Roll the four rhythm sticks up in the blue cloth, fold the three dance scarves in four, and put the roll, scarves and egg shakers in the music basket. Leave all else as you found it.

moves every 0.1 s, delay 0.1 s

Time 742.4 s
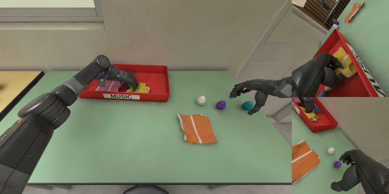C547 R595593326500600500474500596072t515503625i521591626m504590625r487591622l473589609e639555234 L479626381513597519401512506008t515463622i521439624m504439624r488441622l472440609e425578304 E500540

Lt501494499m500502500
Lt501493498i500504499
Lm500502499
L499503498499500500500t502492498i499505499m500502499r500501500l500501500
L499502498
hold
Lt502492498m501503500r500501500l500501500
Li500505499l500501500
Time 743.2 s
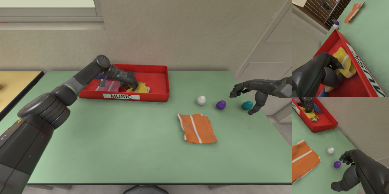C547 R595593326500600500474500596072t515503625i521591626m504590625r487591622l473589609e639555234 L479626380513597518401512506006t514461622i520440625m504440625r488443622l472441609e425578304 E500540

Lr500501500
L500503499t502492497i500506498r500501500l500501500
L500501500t502491497m500504498r500502500l500502500
L500501499i500506498
L500502499
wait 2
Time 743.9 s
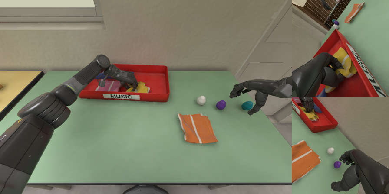C547 R595593326500600500474500596072t515503625i521591626m504590625r487591622l473589609e639555234 L479626380513597518401512506004t515460622i521441624m504442624r488445622l472443609e425578304 E500540

L500501499
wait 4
L499500499
L499499499
L500498499m500502499
L500496500t501497499i500503499m500501500
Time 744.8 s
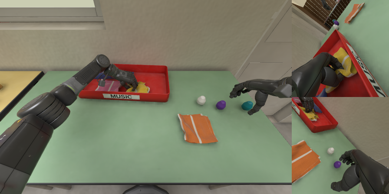C547 R595593326500600500474500596072t515503625i521591626m504590625r487591622l473589609e639555234 L479625380513597518401512506003t515459622i521441624m504442624r488445622l472443609e425578304 E500540

L500494500t501501501i500501500
L499491500
L499488499i500501500
L499484499t500499500i500502500r500501500l500501500
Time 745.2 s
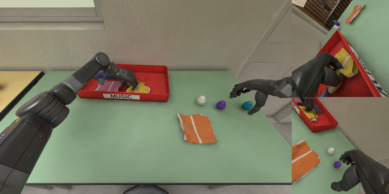C547 R595593326500600500474500596072t515503625i521591626m504590625r487591622l473589609e639555234 L479622380513597518401512506003t515460623i521442625m504443624r488445622l472443609e424577304 E500540

L500481499
L501480500501500500500
L502480500501500501500m500501500r500501500
L506479501502500502500t500498499
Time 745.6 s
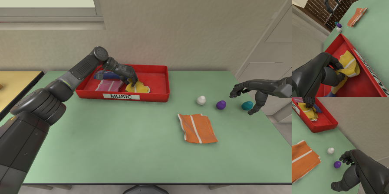C547 R595593326500600500474500596072t515503625i521591626m504590625r487591622l473589609e639555234 L479615380513597519401512506002t515460623i521443625m504443624r488446622l472444609e423574304 E500540

L511479501502500503500
L514480502502500503500l500501500
L514479502502500503500t500498500i500502500
L513479502502500504500
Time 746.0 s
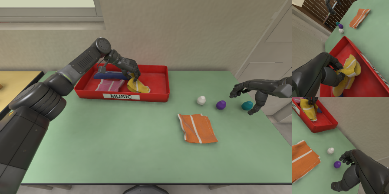C547 R595593326500600500474500596072t515503625i521591626m504590625r487591622l473589609e639555234 L484605381509597522400507506002t515460623i521443625m504443625r488447622l472445609e426568306 E500540

L512478501502500505500
L512478501502500505500t500497499i500502499m500501500r500501500e510480504
L510478501502500505500m500502500l500501500
L507478501503500505500
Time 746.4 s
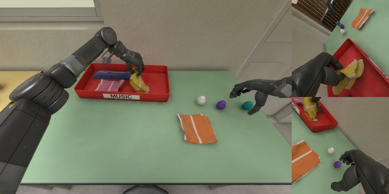C547 R595593326500600500474500596072t515503625i521591626m504590625r487591622l473589609e639555234 L488597382502597524400501506001t515460623i521444625m504443625r488447622l472445609e429563307 E500540

L504477500502500505500r500501500
L502476500502500504500
L501477500501500504500
L500479500501500503500
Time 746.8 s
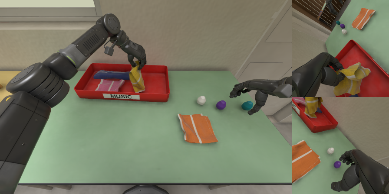C547 R595593326500600500474500596072t515503625i521591626m504590625r487591622l473589609e639555234 L490588383496596527400494506001t515460623i521443625m504444625r488448622l472446609e433556308 E500540

L499480500501500503500
L499484499501500503500
L500487499
L499494499501500501500
